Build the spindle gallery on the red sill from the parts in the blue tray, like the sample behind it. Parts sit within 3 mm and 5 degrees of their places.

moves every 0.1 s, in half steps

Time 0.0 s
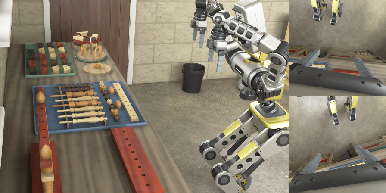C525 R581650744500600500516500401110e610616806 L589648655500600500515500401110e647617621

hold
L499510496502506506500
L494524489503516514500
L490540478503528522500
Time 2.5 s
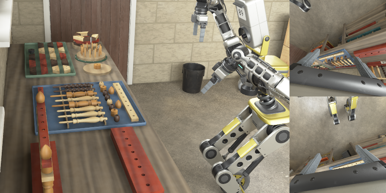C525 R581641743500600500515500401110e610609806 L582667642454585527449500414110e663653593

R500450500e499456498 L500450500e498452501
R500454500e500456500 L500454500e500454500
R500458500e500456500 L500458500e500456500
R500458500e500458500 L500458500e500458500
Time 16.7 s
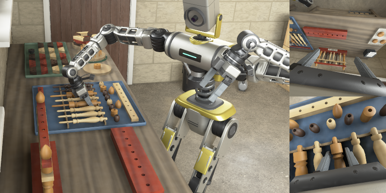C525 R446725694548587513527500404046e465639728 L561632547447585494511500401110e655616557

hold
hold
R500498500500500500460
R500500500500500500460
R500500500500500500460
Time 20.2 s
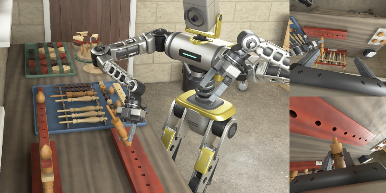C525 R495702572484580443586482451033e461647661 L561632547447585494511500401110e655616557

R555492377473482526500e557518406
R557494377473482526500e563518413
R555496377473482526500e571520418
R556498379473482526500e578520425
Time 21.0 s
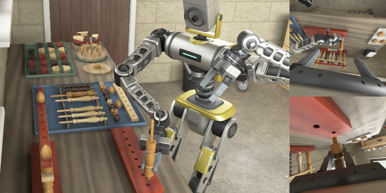C525 R517704528480550416597499477033e490657631 L561632547447585494511500401110e655616557

R496514495499500503500
hold
hold
hold
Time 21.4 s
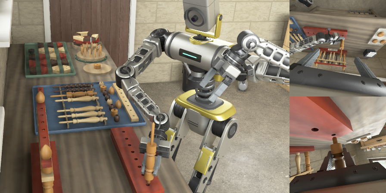C525 R517705527480549415597500476033e490657631 L561632547447585494511500401110e655616557

hold
hold
R497504499
R496508499502500499500
R497510499
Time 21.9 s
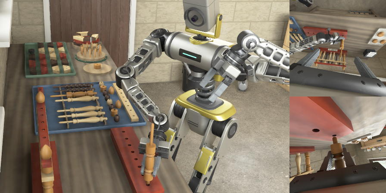C525 R516706527480550416597500476033e490658631 L561632547447585494511500401110e655616557

R498508501
R500510500
R500512500
R500518500
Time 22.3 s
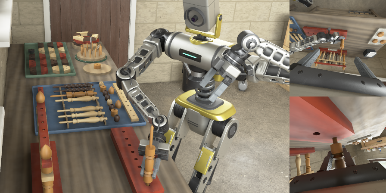C525 R516708527480550416597500477033e491659631 L561632547447585494511500401110e655616557

R498524501
R498526501
R498520501
R498514501
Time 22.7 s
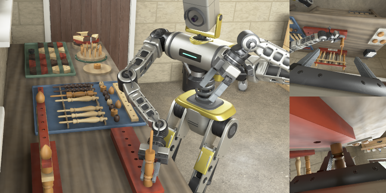C525 R516713527480550416597500477033e493662632 L561632547447585494511500401110e655616557

hold
hold
R498504501500500500513
hold
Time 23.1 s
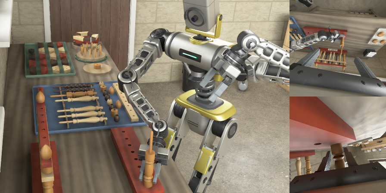C525 R516714527480550416597499476046e493662632 L561632547447585494511500401110e655616557

hold
hold
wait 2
R505486520
R508476542502502499500e465486516
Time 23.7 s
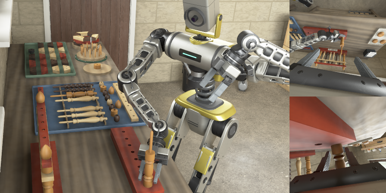C525 R517713528480550416597500477046e491662633 L561632547447585494511500401110e655616557

R498472568507504496500e448480526
R486476587513508489500e435478539
R461486607522516478500e426476555
R442496620532522470500e422474569
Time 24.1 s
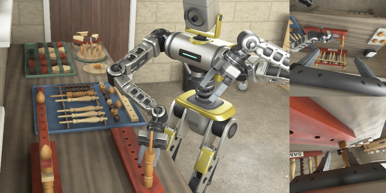C525 R514708546479559422595494470046e478657641 L561632547447585494511500401110e655616557

R432502623537526466500e424472579
R431504625538526464500e431470583
R429504626538526464500e438470591
R429504626538526464500e447470597
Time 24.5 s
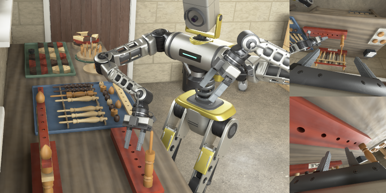C525 R499708572485582444585481450046e463651659 L561632547447585494511500401110e655616557

R431506625540526463500e456472600
R431504625539526465497e466472598
R431502625539526465500e475476600
R431502625538526464500e483478599
